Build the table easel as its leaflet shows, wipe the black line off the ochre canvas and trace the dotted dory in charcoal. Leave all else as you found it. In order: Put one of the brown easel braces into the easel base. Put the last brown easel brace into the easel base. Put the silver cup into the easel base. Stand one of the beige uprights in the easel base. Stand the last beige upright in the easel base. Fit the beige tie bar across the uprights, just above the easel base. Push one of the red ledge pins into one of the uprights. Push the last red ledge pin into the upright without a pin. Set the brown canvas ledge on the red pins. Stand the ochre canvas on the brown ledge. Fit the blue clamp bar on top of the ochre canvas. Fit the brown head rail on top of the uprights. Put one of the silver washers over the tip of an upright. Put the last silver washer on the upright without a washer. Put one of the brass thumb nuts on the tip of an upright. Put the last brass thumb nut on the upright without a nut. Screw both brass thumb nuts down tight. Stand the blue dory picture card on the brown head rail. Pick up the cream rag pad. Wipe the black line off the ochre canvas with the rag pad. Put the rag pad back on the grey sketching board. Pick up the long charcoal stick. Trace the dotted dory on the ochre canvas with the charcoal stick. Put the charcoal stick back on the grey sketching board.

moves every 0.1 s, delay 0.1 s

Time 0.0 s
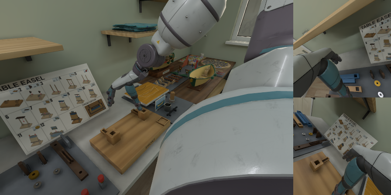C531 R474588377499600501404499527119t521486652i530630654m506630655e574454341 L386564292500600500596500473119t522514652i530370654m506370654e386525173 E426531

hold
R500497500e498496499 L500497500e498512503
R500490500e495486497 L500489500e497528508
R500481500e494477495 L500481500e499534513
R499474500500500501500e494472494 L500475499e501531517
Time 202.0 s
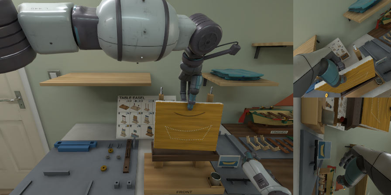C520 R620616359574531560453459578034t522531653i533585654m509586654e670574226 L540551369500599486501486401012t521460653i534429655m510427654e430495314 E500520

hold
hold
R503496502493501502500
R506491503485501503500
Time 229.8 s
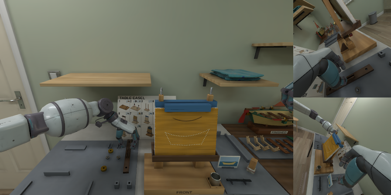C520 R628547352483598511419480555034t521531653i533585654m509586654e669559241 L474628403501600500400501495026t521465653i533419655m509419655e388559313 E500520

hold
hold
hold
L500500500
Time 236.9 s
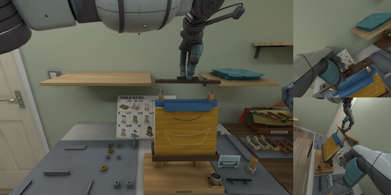C520 R628547351483598511419479555034t521531653i533585654m509586654e669559241 L540525378500600501501501400009t522456652i533427654m509427653e432487310 E500520

hold
hold
hold
hold
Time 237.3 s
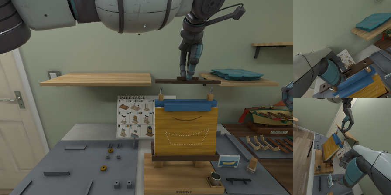C520 R628547352483598511419479555034t521531653i533585654m509586654e669559241 L540525378500600501501501400009t522456652i533427654m509427653e432487310 E500520

hold
L500500500
hold
hold
L500503500501500500500
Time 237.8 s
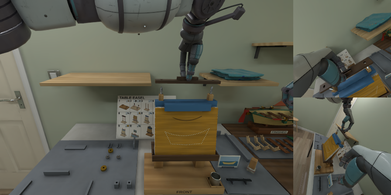C520 R628547352483598511419479555034t521531653i533585654m509586654e669559241 L540526379500600501501501400009t522456652i533427654m509427653e432487310 E500520

L500506500501499500500
L500508500501499499500
L501507500501499499500e497499499
L500507500
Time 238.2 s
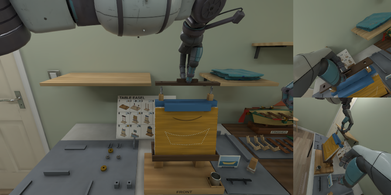C520 R628547352483598511419479555034t521531653i533585654m509586654e669559241 L540528379501600503502503400009t522456652i533427654m509427653e431487311 E500520

L500507499
L500509499
L500509500
L500510500
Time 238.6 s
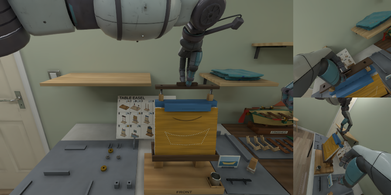C520 R628547352483598511419479555034t521531653i533585654m509586654e669559241 L540532379501600503502503400009t522456652i533427654m509427653e431488311 E500520

L500511500
L500512500
L500511500
L500508500
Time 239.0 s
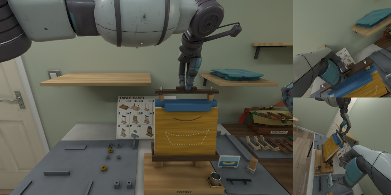C520 R628547352483598511419479555034t521531653i533585654m509586654e669559241 L540537379501600503502503400009t522456652i533427654m509427653e430491312 E500520

hold
hold
L500501501
Lt502477492i498512496m499512495
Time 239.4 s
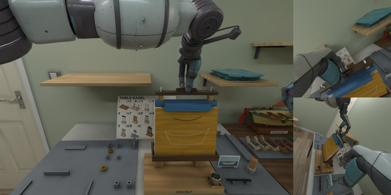C520 R628547352483598512419479555034t521531653i533585654m509586654e669559241 L540537379501600503502503400009t522456652i533427654m509427653e430491313 E500520

Lt501492498i500504499m500504499
L500500500t500501500i500499500m500499500
hold
Li500499500
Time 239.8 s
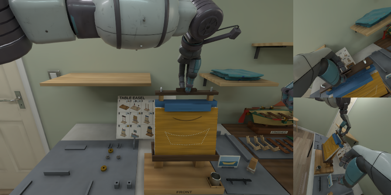C520 R628547352483598511419479555034t521531653i533585654m509586654e669559241 L540537379501600503502503400013t522459653i533426655m509426654e430491312 E500520

Lt500500499i500499500m500499500
Lt500502500i500497500m500497500
Lt500507500i500492500m500492500
Lt500508500m500491500
Lm500494501
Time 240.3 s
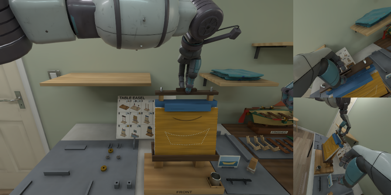C520 R628547352483598511419479555034t521531653i533585654m509586654e669559241 L540537379501600503502503400025t521464653i533419655m509419653e430491312 E500520

Lt500502501m500499501
hold
hold
hold
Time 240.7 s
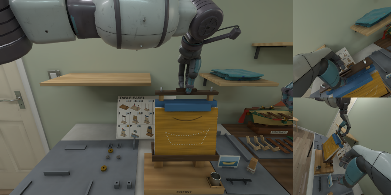C520 R628547352483598511419479555034t521531653i533585654m509586654e669559241 L540537379501600503502503400028t521466654i533418655m509418654e430491312 E500520

hold
L500490500e502493496
L500480499
L500474499
L500477499
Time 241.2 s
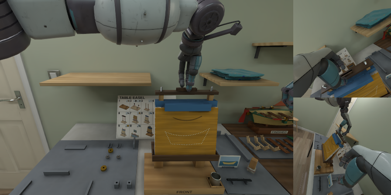C520 R628547352483598511419479555034t521531653i533585654m509586654e669559241 L540532378501600503502503400028t521466654i533417655m509418654e431488311 E500520

L500486500
hold
hold
hold
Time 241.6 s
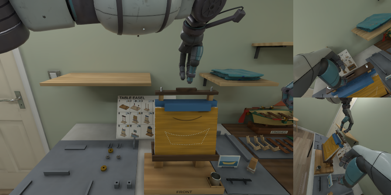C520 R628547352483598512419479555034t521531653i533585654m509586654e669559241 L540527378501600503502503400028t521466654i533417655m509418654e431487310 E500520

hold
Lt500505501i500493502m500504497
Lt500519502i497478503m498519483
Lt500536501i492463501m498528460
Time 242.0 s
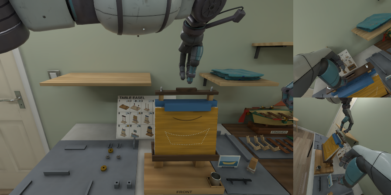C520 R628547352483598512419479555034t521531653i533585654m509586654e669559241 L540527378501600503502503400034t521471655i533410657m508424650e431487310 E500520

Lt500541497i493463497m499521453
Lt500531496i491474495m501508458
hold
Lm501501489
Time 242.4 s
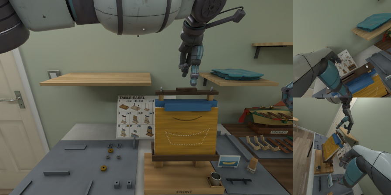C520 R628547352483598511419479555034t521531653i533585654m509586654e669559241 L540527378501600503502503400084t521513652i523372653m508445597e431487310 E500520

Lm501501496
Lt500496501i499502501
L493500495501501500500t500492501i499511502
L483500488502502501500t500489501i500514502
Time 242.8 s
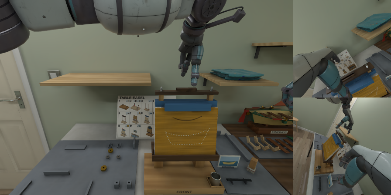C520 R628547352483598511419479555034t521531653i533585654m509586654e669559241 L539527378501600503502503400080t521510653i521374654m509446593e430487310 E500520

L470499479502504501500t500489500i500515501e463495489
L460498472502506501500t500489500i500511500e451500487
L454499468502508501500t500489500i500510500e443514491
L453502467502508502500t500489500i500511495e443520491
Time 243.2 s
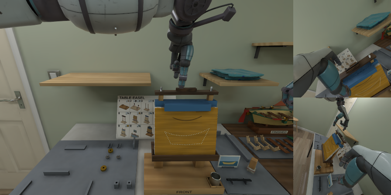C520 R628547352483598512419479555034t521531653i533585654m509586654e669559241 L524526368500600508494508400057t521496653i521391655m509446593e412488306 E500520

L454508469502508502500t500490497i501511489e444517486
L457514470502509501500t501489490i502510484e445516481
L459523471501509501500t502489484i503509485e447520481
L461531474500510501500t502491483i502509491e451525482
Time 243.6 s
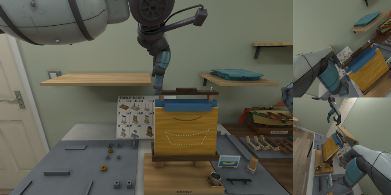C520 R628547352483598512419479555034t521531653i533585654m509586654e669559241 L506532355499599512481512402035t523481644i524406639m509446593e389495299 E500520

L467539479499509501500t502493489i502509496e457529485
L472546484498509501500t500494495i500503499e461532487
L478551488498509500500i500504500e469534490
L482552492498508500500i500502500e471533491
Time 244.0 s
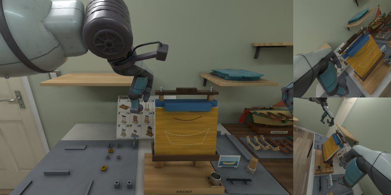C520 R628547352483598512419479555034t521531653i533585654m509586654e669559241 L494550348500599512469511406024t524473634i525413635m509446593e372508293 E500520

L484555496497507500500e476533493
L484554501498507500500t500497500e479533493
L483554507498508500500t500499500i500501500e480533492
L482552512498508500500t501496499i501505499m500500498e482533492
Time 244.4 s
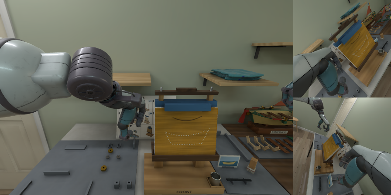C520 R628547352483598512419479555034t521531653i533585654m509586654e669559241 L488572347501600509459508409020t524471634i525415635m509446593e363521290 E500520

L481550518498508500500t500499500i500500499m499500500e484530492
L480548523498507500500t500498499i500501499
L480544529499507500500t500499500i499497500m500500501
L480542533499506500500
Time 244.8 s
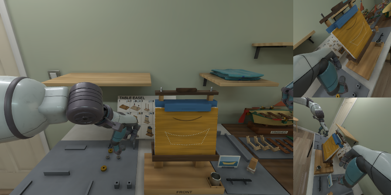C520 R628547352483598512419479555034t521531653i533585654m509586654e669559241 L480592356501600506449506414017t524469633i526417634m508446593e358534287 E500520

L480538536499506500500i500499501e499518501
L480537538499506501500e501513503
L481536539499506501500
L481536539499506501500
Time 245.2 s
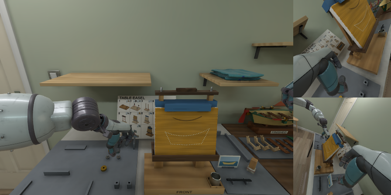C520 R628547352483598512419479555034t521531653i533585654m509586654e669559241 L472607372501600503441503419017t524468633i526416635m509446593e358541289 E500520

L480537538499506500500
L480536539499506500500
L481536539499505501500e511514512
L482535538500505501500e513514513
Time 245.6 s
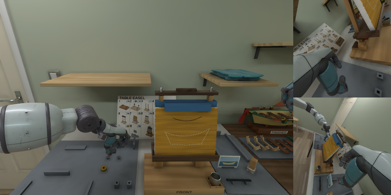C520 R628547352483598512419479555034t521531653i533585654m509586654e669559241 L464623388500600501435501424017t524468633i526416635m509446593e362548293 E500520

L484530532500505501500e513515513
L487523525500504500500e509514508
L492515515
L497505507
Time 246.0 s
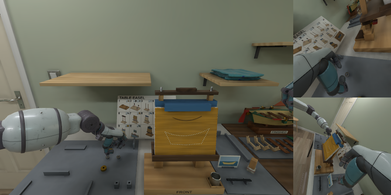C520 R628547352483598512419479555034t521531653i533585654m509586654e669559241 L458633399500600500430500428017t524468633i526416635m509446593e367553297 E500520

hold
hold
hold
hold
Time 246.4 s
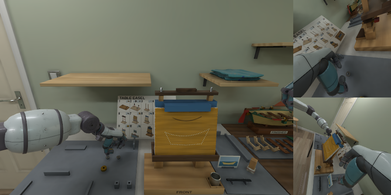C520 R628547352483598512419479555034t521531653i533585654m509586654e669559241 L458633399500600500431500428017t524468633i526416635m509446593e367554297 E500520

hold
L503507498
L506514496499501500500
L506517496
L503514498499500500500
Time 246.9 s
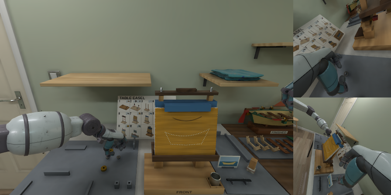C520 R628547352483598511419479555034t521531653i533585654m509586654e669559241 L460637398500600499430500429017t524468633i526416635m509446593e368556298 E500520

L501512499
L501510499
L500509499
L500509499e501502501
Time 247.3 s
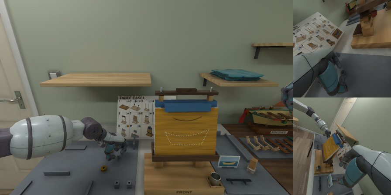C520 R628547352483598512419479555034t521531653i533585654m509586654e669559241 L460642397500600499430499428017t524468633i526416635m509446593e368558298 E500520

L500507500e501499501
hold
hold
hold
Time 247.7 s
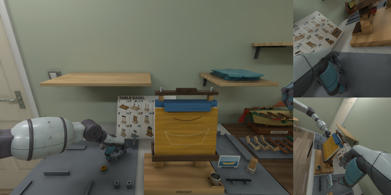C520 R628547352483598512419479555034t521531653i533585654m509586654e669559241 L460643397500600499430499428017t524468633i526416635m509446593e369558299 E500520

Lt500499500i500502500
Lt500495500i500505500
hold
Li501505500
Lt500498500i501505500
Li501505500
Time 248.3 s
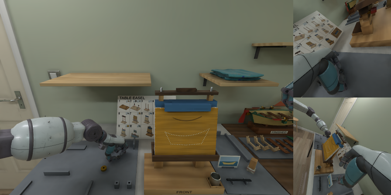C520 R628547352483598511419479555034t521531653i533585654m509586654e669559241 L460643397500600499430499428010t524464633i526421635m509446593e369558299 E500520

Lt500498500i500501500
Lt500497500i500499499
Lt500497500
Lt500496500
